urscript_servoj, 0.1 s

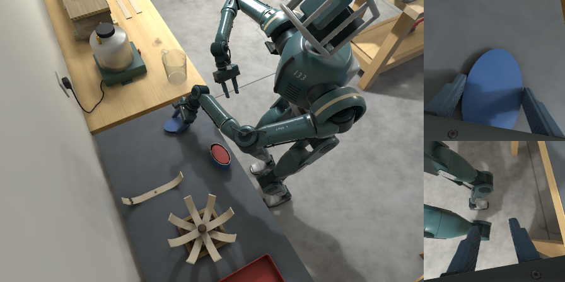R joints 72 77 -89 136 -78 58 -54, 273 -166 76, -13 55 -83, 97 25 1, 40. L joints 70 -8 -89 67 -145 78 79, 554 -116 24, 58 0 -81, 0 -100 -1, 75. Torso joints 389. Base. Camera 601 628 1093, -14 -49 -86, -96 29 -1
servoj([1.2558, 1.3435, -1.5502, 2.3732, -1.3554, 1.0169, -0.9420]) # right
rq_move(162) # right
servoj([1.2243, -0.1364, -1.5448, 1.1607, -2.5248, 1.3641, 1.3851]) # left
rq_move(81) # left
set_torso([0.389])
set_base([0.000, 0.000, 0.0000])

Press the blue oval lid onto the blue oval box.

servoj([1.2459, -0.1132, -1.5285, 1.2091, -2.5090, 1.3972, 1.3834]) # left
rq_move(92) # left
